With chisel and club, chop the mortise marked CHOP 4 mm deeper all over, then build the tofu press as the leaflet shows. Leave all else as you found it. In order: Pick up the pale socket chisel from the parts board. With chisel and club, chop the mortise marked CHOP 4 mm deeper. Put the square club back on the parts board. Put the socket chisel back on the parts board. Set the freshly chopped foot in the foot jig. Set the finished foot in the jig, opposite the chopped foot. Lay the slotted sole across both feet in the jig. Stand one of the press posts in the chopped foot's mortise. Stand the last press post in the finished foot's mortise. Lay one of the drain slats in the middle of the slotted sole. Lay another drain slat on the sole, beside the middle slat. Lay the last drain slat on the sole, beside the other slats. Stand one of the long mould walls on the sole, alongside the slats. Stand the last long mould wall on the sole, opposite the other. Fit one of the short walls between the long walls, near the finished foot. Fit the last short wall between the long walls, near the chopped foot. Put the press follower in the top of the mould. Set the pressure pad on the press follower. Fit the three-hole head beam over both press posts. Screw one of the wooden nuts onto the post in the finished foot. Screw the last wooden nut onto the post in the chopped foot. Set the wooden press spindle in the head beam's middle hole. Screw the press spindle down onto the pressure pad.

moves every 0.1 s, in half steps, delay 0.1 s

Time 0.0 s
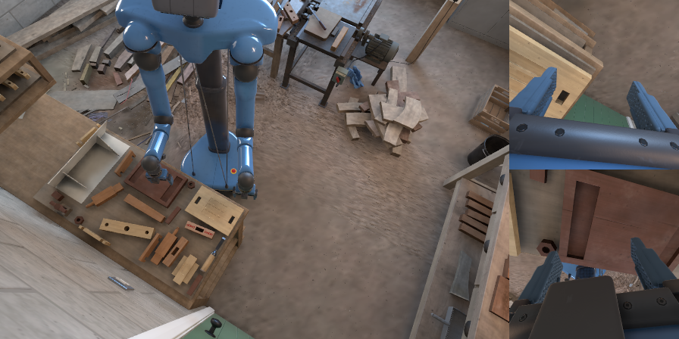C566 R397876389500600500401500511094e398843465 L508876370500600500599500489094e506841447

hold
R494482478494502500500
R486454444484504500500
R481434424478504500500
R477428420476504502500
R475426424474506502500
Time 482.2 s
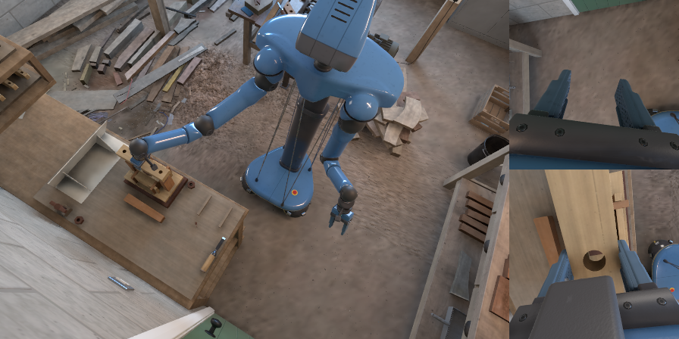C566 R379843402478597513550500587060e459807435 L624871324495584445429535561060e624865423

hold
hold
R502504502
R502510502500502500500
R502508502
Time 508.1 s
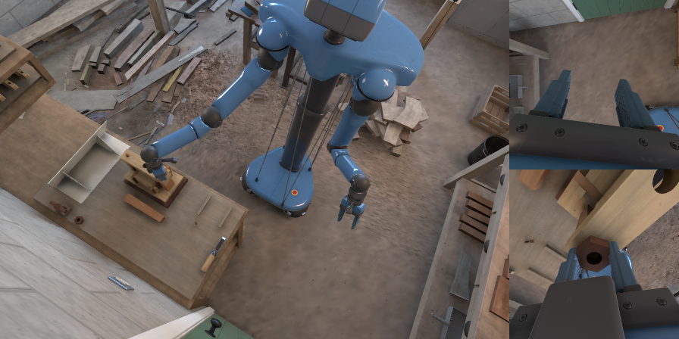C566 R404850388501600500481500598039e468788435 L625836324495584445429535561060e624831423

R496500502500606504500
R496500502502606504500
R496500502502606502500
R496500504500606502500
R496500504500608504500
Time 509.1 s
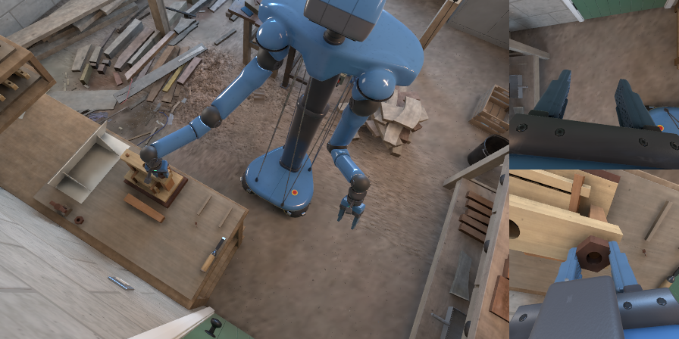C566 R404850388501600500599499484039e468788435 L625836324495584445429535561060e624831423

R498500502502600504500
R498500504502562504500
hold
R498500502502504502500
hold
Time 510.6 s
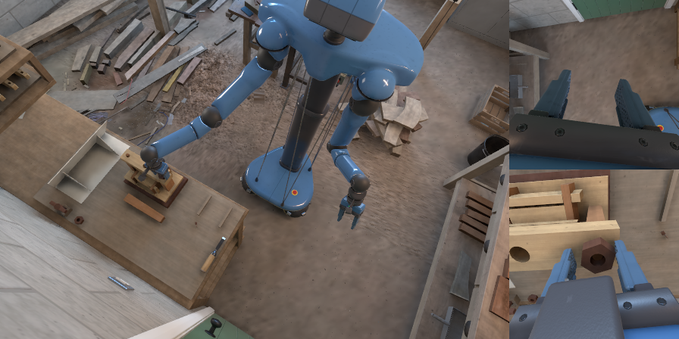C566 R403850389499600500595501470054e468788435 L625836324495584445429535561060e624831423

R502500500500394500500
R500500500502394500500
R500498500502394500500
R500498500500394498500
R500500500500394498500
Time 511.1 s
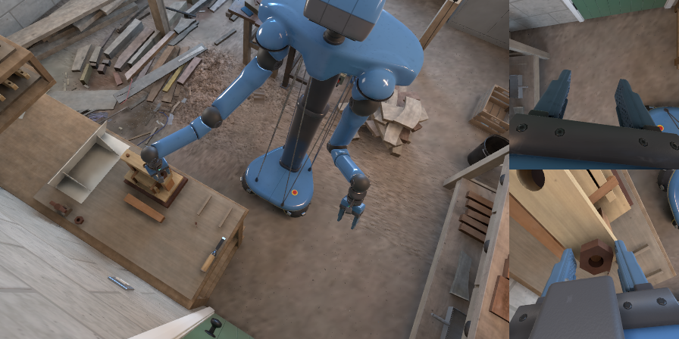C566 R403850388499600501576500565054e469788435 L625836324495584445429535561060e624831423

R500500502500394500500
R500500502500394500500
R500500500502394500500
R500498500502394500500
R502498500500394498500
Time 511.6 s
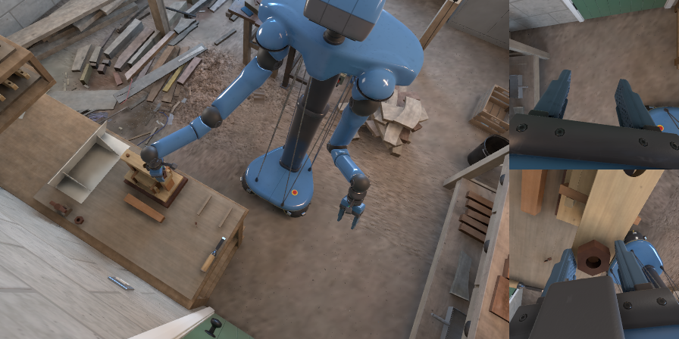C566 R403850388499600501476499597054e469788435 L625836324495584445429535561060e624831423

R500500500500394498500
R500500500500394500500
R500500500500394500500
R500498500500394500500
R500498500500394500500
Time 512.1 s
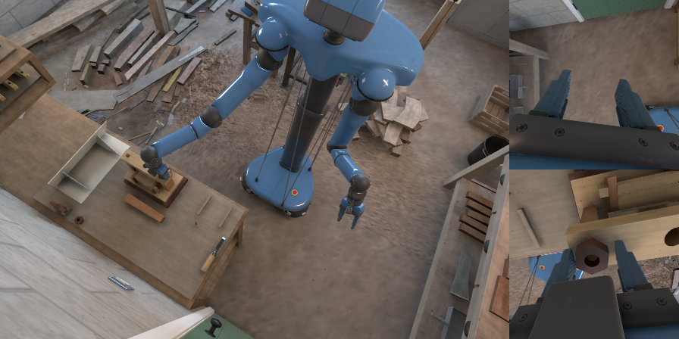C566 R403850388500600500405500532054e468788435 L625836324495584445429535561060e624831423

R502500502502394500500
R502500502502394500500
R500500500500396500500
R500500500500396500500
R500500500500394500500
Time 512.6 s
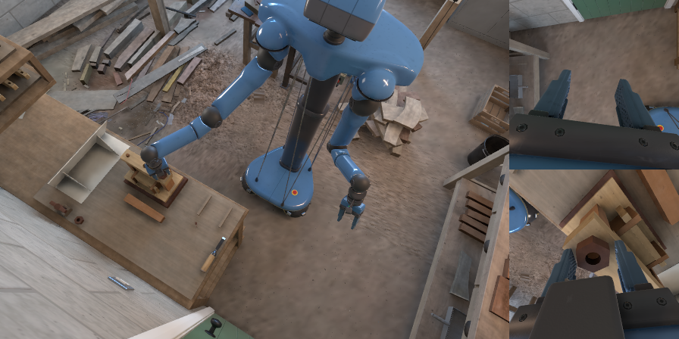C566 R403850389499600500422500437054e468788435 L625836324495584445429535561060e624831423

R500498500500394500500
R500498500500402500500
R500500500500438500500
hold
hold
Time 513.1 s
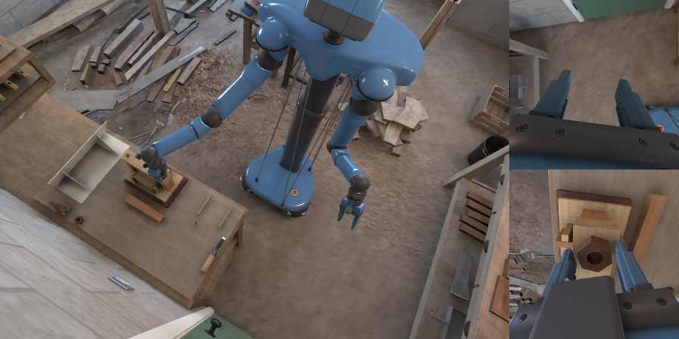C566 R403850388499600500479500402054e468788435 L625836324495584445429535561060e624831423

R500498500500500500460
R500498502500500500460
R502500502500500500460
R502500500500500500460
R500500500502500500490
R500500500500500500490
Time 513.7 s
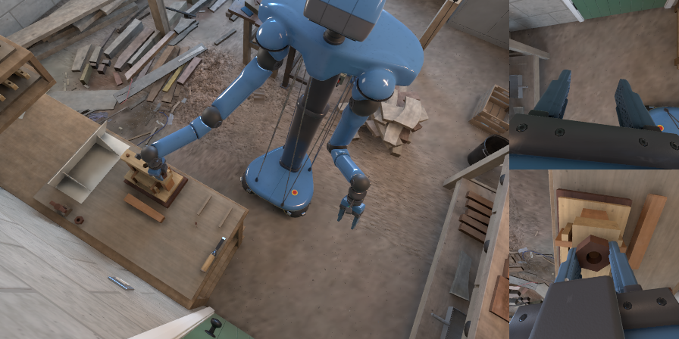C566 R403850388499600500479500402039e469789435 L625836324495584445429535561060e624831423

R502500502500508500490
R502500502500546500500
R500500500500584500500
R500500500500602500500
R500500500500606500500
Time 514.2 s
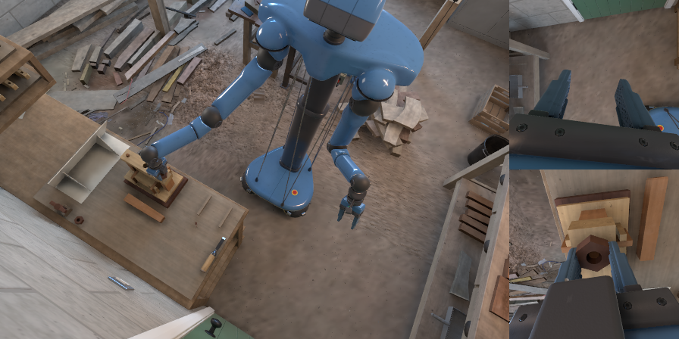C566 R403850389500600500448500414039e468788435 L625836324495584445429535561060e624831423

R500500500498606502500
R500500498498606502500
R498500498500606502500
R496500498500606502500
R496500500500606502500
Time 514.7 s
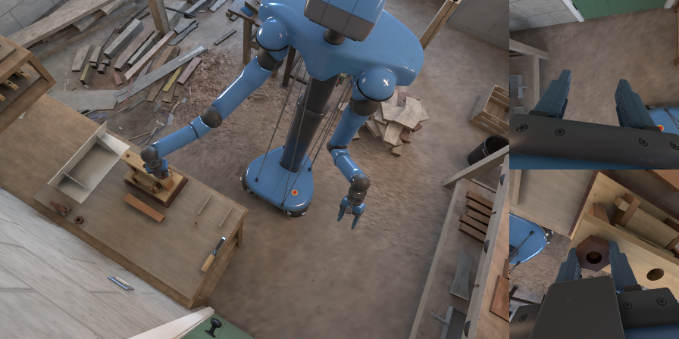C566 R404850389501600501400501508039e468787435 L625836324495584445429535561060e624831423

R496500500500606504500
R496500500500606504500
R494500500500608504500
R494500502500606504500
R494502502500606504500
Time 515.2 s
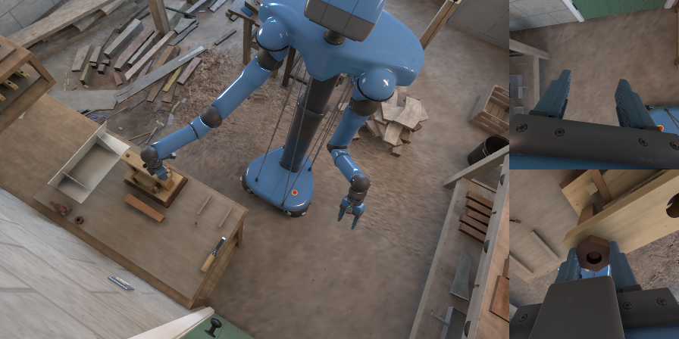C566 R404850388501600500445500583039e468787435 L625836324495584445429535561060e624831423

R496502502500606504500
R496502502502606504500
R496502502502608502500
R496502502500606502500
R496502504500606502500
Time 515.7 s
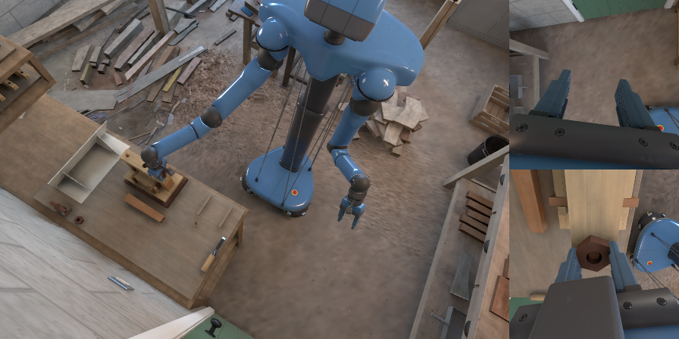C566 R404851388500600500541500591039e468788435 L625836324495584445429535561060e624831423

R496502504500606502500
R496502504500606502500
R496502504502608504500
R496502504502608504500
R498502504500606502500
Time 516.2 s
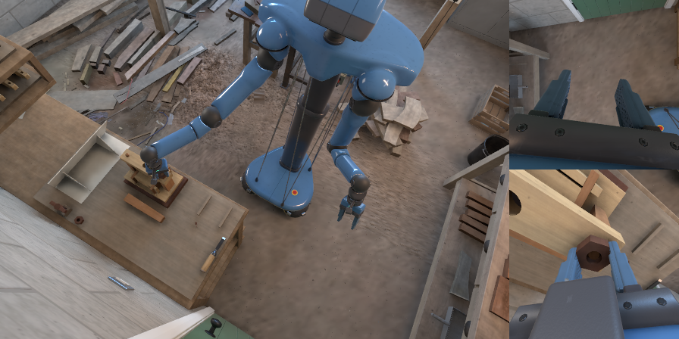C566 R404851388501600500600499504039e468787435 L625836324495584445429535561060e624831423

R498502504500606502500
R498502502502598502500
R498502502502562504500
hold
R498500502502504502500
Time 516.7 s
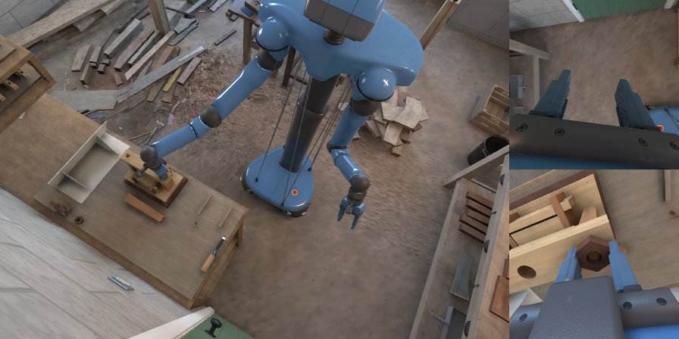C566 R404851388501600500575499434039e468788435 L625836324495584445429535561060e624831423

hold
hold
hold
R498500504500500502515
hold
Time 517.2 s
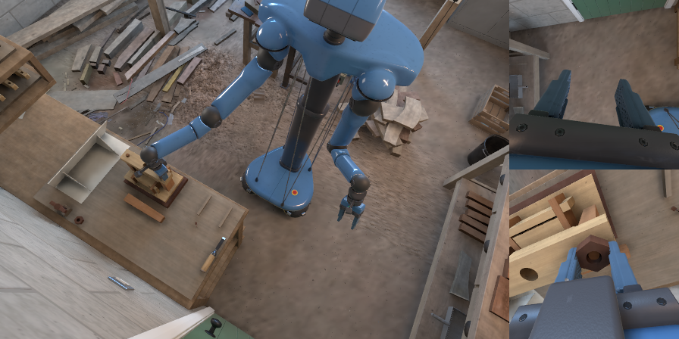C566 R404851388501600500574500433039e468788435 L625836324495584445429535561060e624831423

hold
R498500502502498502500
hold
hold
R500500498500494502500
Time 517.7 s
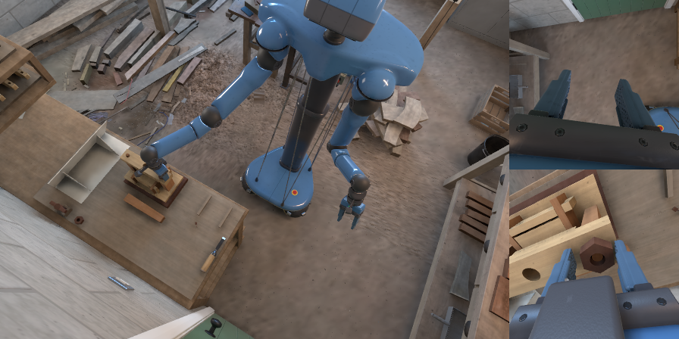C566 R403851389500600500574500433054e468788435 L624836324495584445429535561060e624831423

R502500498500458500500
R502500500500420500500
R500498500500402500500
R500500502500400500500
R500498500500400500500
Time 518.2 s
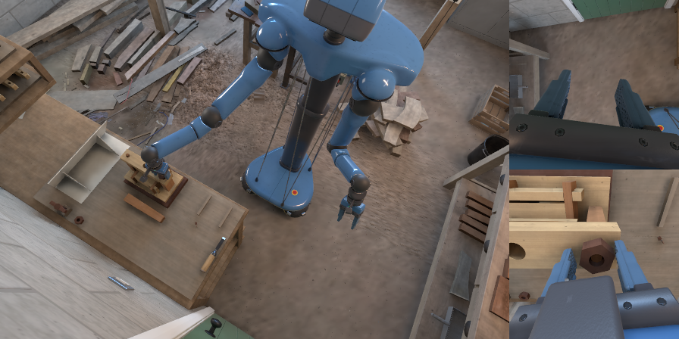C566 R403851388499600500599501486054e468788435 L625836324495584445429535561060e624831423

R500500500502400500500
R500498500502400500500
R500500500500400500500
R500500500500400498500
R500500502500400498500
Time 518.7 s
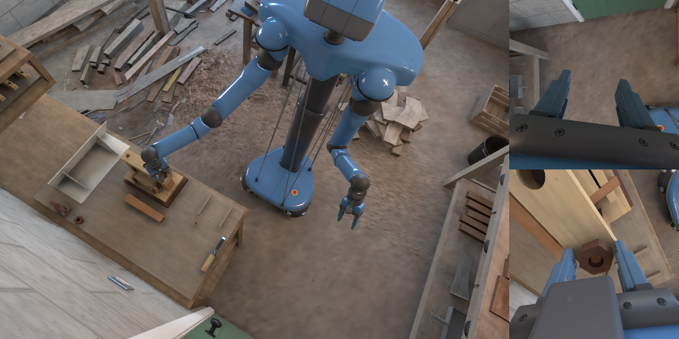C566 R403851388499600500569500573054e468788435 L625836324495584445429535561060e624831423

R500498502500400500500
R502500500500400500500
R500498500500400500500
R500498500502400500500
R500500500502400500500
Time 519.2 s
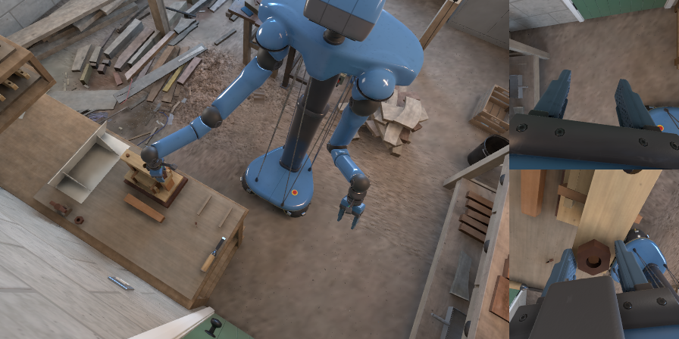C566 R403851389499600500481500598054e468788435 L625836324495584445429535561060e624831423

R500500500500400500500
R500500500500400500500
R502500500502400500500
R502498500502400500500
R500498500500400498500
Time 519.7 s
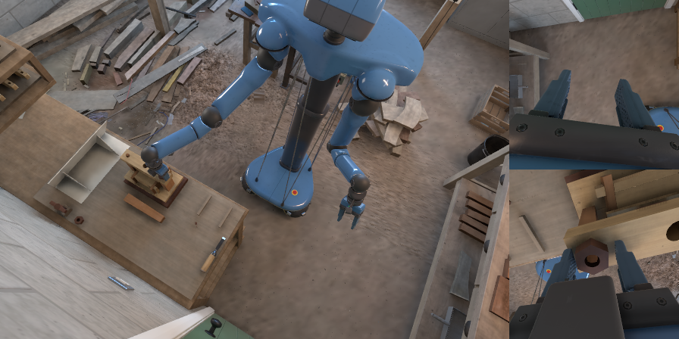C566 R403851388499600500413499549054e469788435 L625836324495584445429535561060e624831423

R500500502500400498500
R500500502500406500500
R500500500500442500500
R500498500500480500500
hold
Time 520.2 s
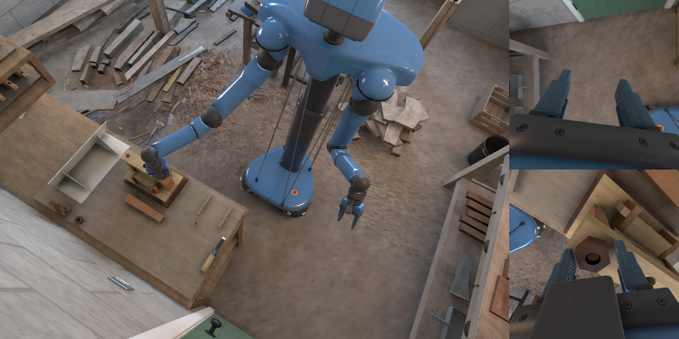C566 R403851388500600500405500469054e468788435 L625836324495584445429535561060e624831423

R500500500500500500460
R500500500500502500460
R500500500500502500460
hold
R500498500500500500460
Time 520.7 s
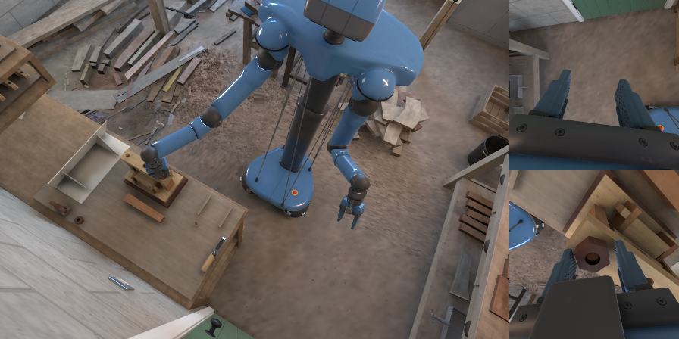C566 R403851388500600500405500470043e468788435 L625836324495584445429535561060e624831423

R500498500500500500460
R500498500500506500500
R500498500500542500500
R500500500500582502500
R500500500500600502500
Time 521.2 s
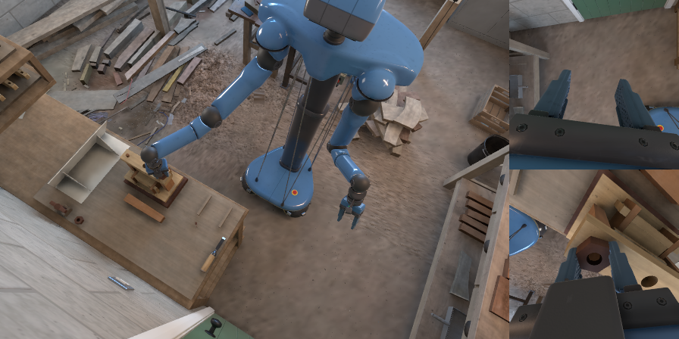C566 R403851388500600500402500483039e468788435 L625836324495584445429535561060e624831423

R498500500500604502500
R498498500498604502500
R498500500498604502500
R496498500500604502500
R496498500500602502500
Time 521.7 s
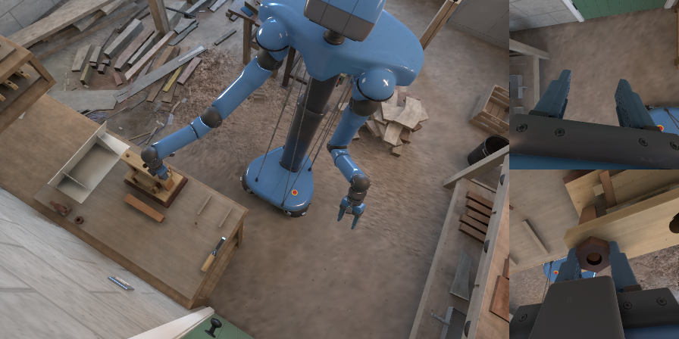C566 R404851388501600501438500578039e468787435 L625836324495584445429535561060e624831423

R496498500500602504500
R496498500500604504500
R496498502500604504500
R496498502500604504500
R496500502500604504500
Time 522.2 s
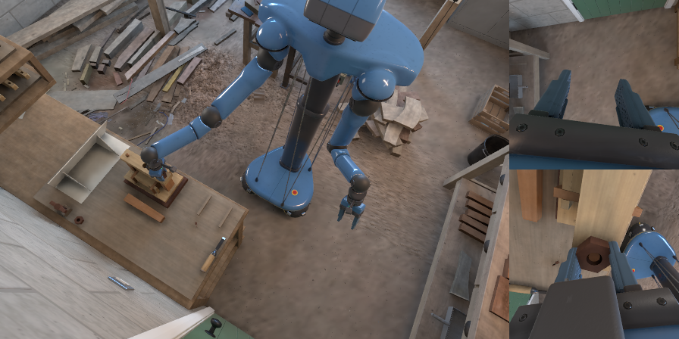C566 R404852388501600500520500598039e468788435 L625836324495584445429535561060e624831423

R496500502500604502500
R496500504500604502500
R496500504500598502500
R494500504500562502500
hold
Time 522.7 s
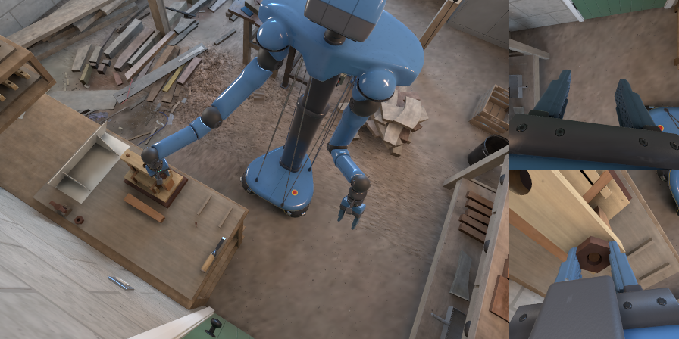C566 R404852388500600500593500536039e468788434 L625836324495584446429535561060e624831423

hold
hold
R496500508500516502500
R496500508500526502500
R496500506500522500500
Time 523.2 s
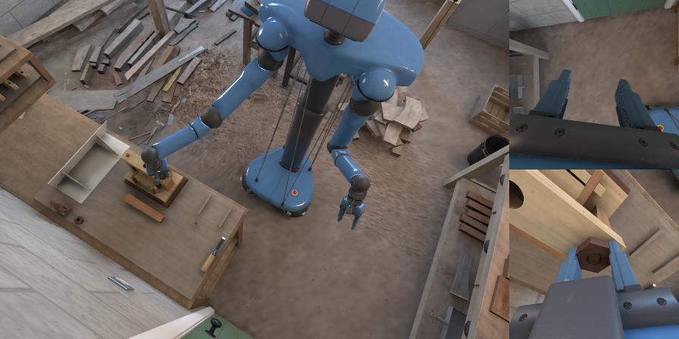C566 R404852388500600500596500528040e469788435 L625836324495584446429535561060e624831423

hold
R496500506
hold
R496500506500504502513
hold
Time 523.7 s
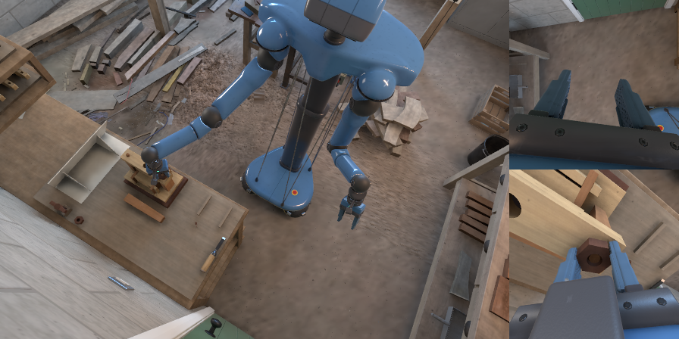C566 R404852388500600500597500522041e468788435 L625836324495584446429535561060e624831423

hold
R498500504502504500500
R500498500
R500486498
R502474500
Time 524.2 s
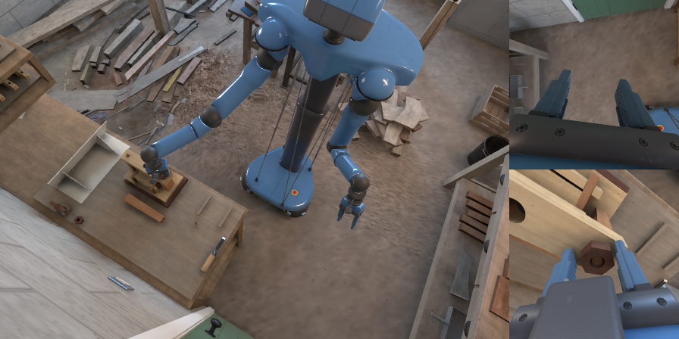C566 R403851389500600501598500520054e468788435 L624836324495584445429535561060e624831423

R502456500
R502448502
R500464502
hold
R500500500
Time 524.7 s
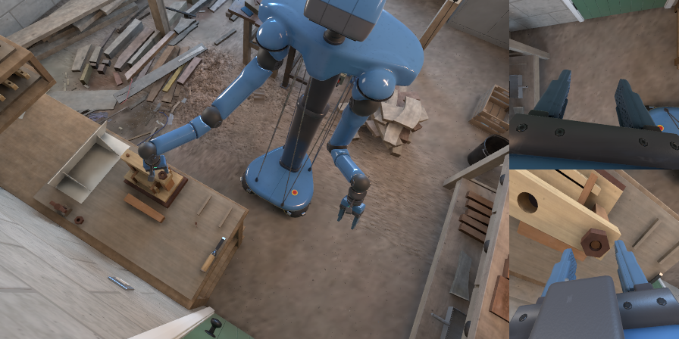C566 R403842389499600501598500520054e468788435 L625836324495584445429535561060e624831423

hold
hold
hold
R488492514500484500512
R476484528500468500500
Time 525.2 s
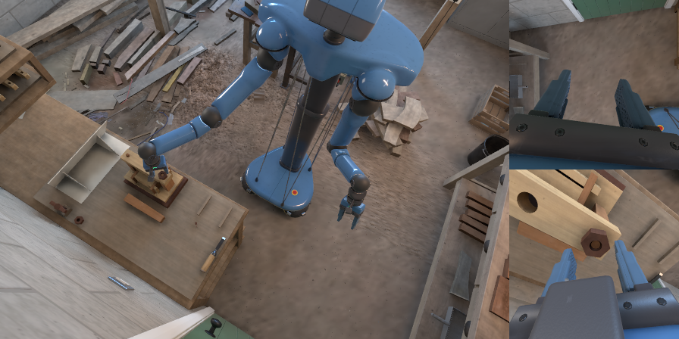C566 R402841389499600501597500525054e468788435 L625836324495584445429535561060e624831423

R470482534500462500500
R470484532500462500500
R472484532500464500500
R474482532500464500500
R476482532500462500500
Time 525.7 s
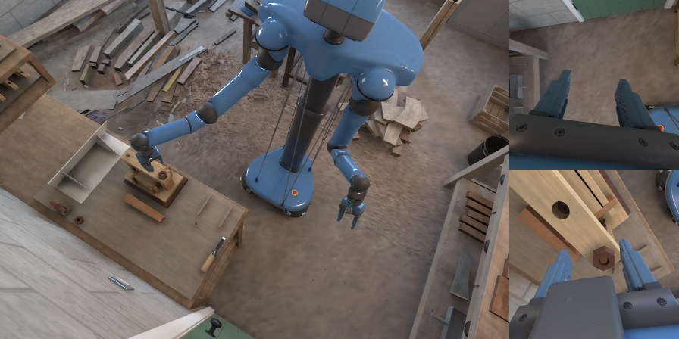C566 R394837398499600500582500557066e463785439 L624836324495584445429535561060e624831423

R476484532500462500500
R478484532500464500500
R478484534500464500500
R478484534500462500500
R478484534500462500500
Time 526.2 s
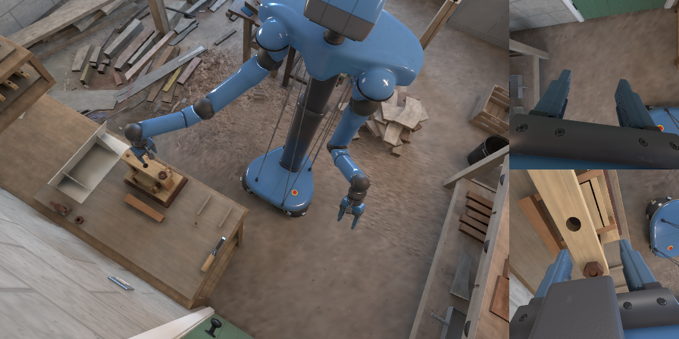C566 R389833406499600500559500580066e460783442 L625836324495584445429535561060e624831423

R478484534502464500500
R478482534502464500500
R478482536500462498500
R480484536500462498500
R480484536500464500500
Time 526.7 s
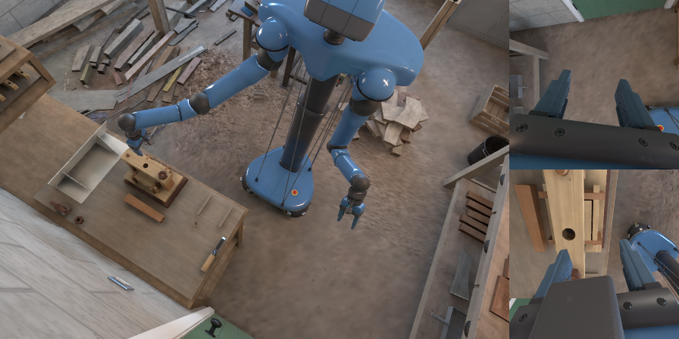C566 R382828417500600500524500597066e455778448 L625836324495584445429535561060e624831423

R484484534500466500500
R490490522500478500500
hold
hold
hold
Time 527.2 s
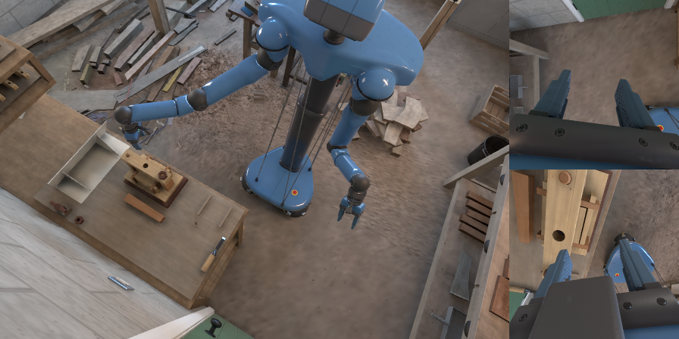C566 R379826422500600500507500600066e453777450 L625836324495584445429535561060e624831423

hold
hold
B500498501
B499495503
B498492506
B497489508
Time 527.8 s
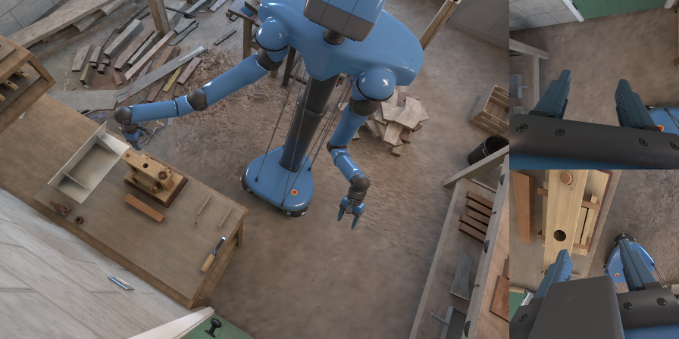C566 R379826421500600500507500600066e452777450 L625836325495584446428535560060e623831425

L498498502 B497485510
B496482513
B496479515
B495476517
B494473519
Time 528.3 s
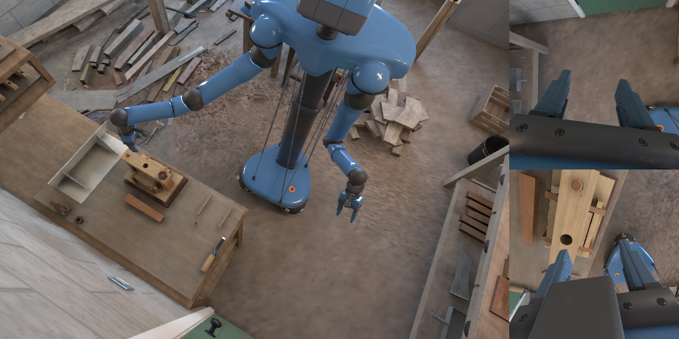C566 R374826418500600500502500600066e446777450 L624836334498584445426535557060e617831434

B494470521
B494467523
B493465525
B492463526
B492460528
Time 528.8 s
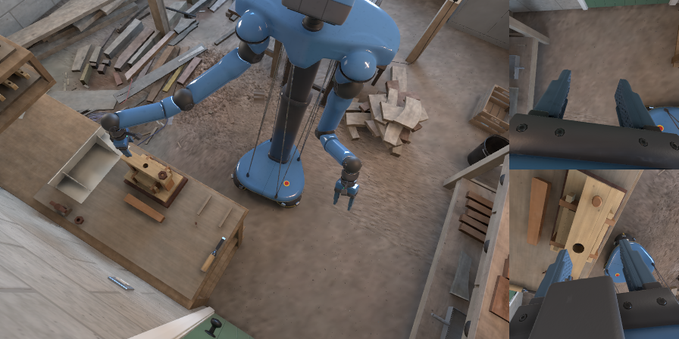C566 R367826412500600500494500600066e436777450 L622836348502584445421535551060e609831446

B492457530
B491456531
B491454532
B491452533
B491451534
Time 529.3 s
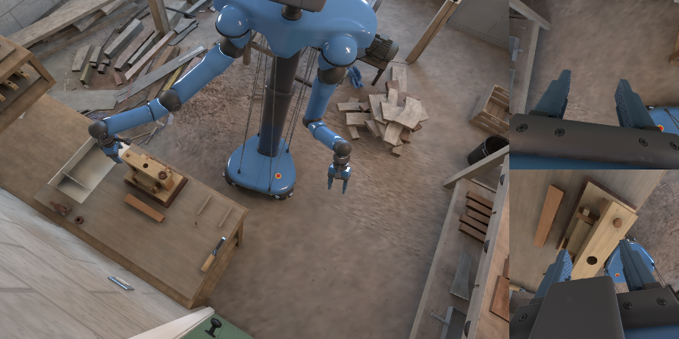C566 R355826401500600500482500598066e418777447 L617836370509584446416535540060e589831467

B490450536
B490448537
B490447537
B490447536
B490447537
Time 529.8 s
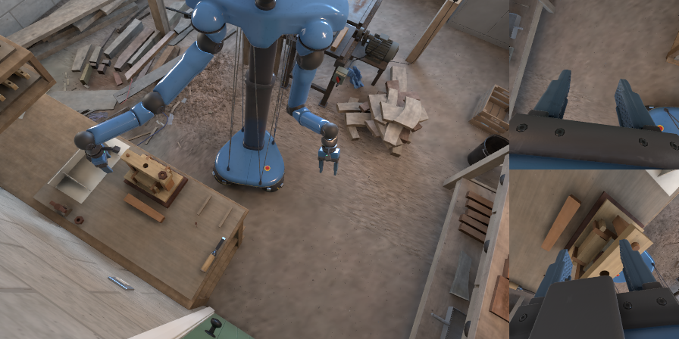C566 R345826388500600500468500595066e400777442 L608836393517584448411535528060e567831486

B490447538
B490447538
B490447537
B490447537
B490448536
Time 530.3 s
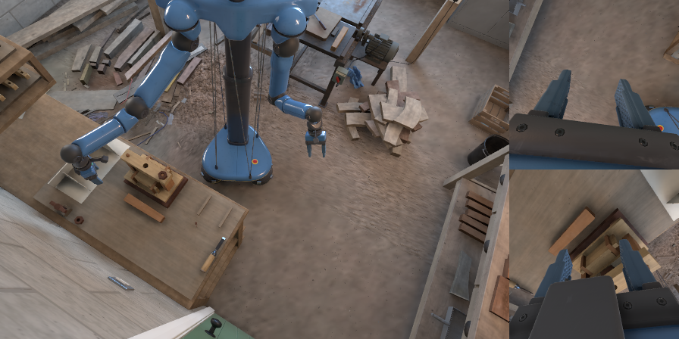C566 R337826375500600500456500590066e386777436 L597836414523584450408535517060e547831499

B490448536
B490449535
B490451534
B491453533
B491454533
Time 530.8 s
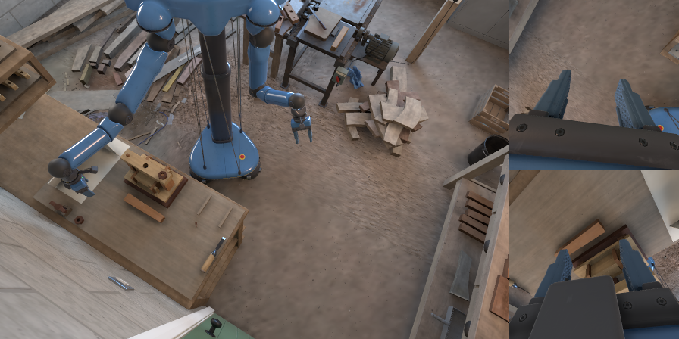C566 R329826358500600500443500582066e368777425 L581836436530584454407535503060e516831513

B492456531
B492458529
B492461528
B492463527
B493465524
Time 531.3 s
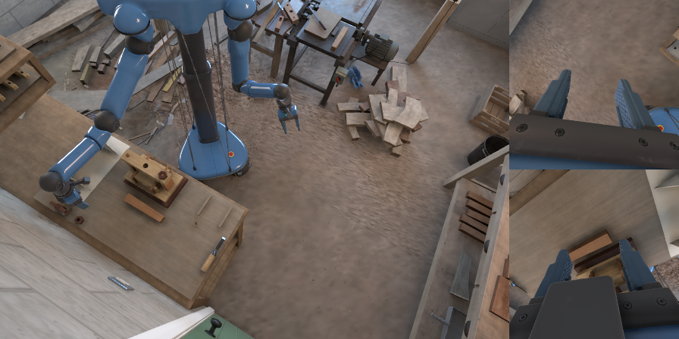C566 R326826345500600500435500576066e358777418 L568836449535584458407535493060e498831519

B493467522
B494470521
B495473519
B495477517
B495480515
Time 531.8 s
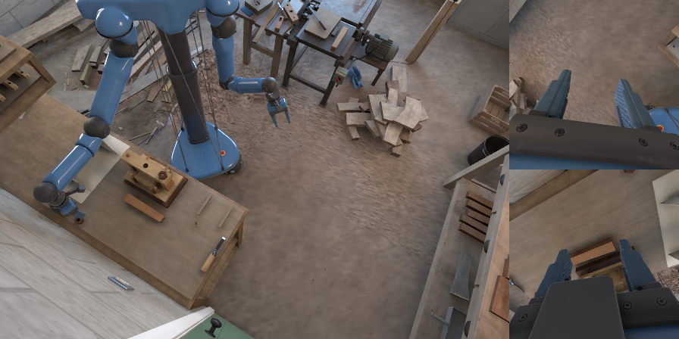C566 R323826335500600500429500570066e350777410 L556836459538584461408536485060e481831523

B496482512
B497485510
B498489508
B498493505
B499496503
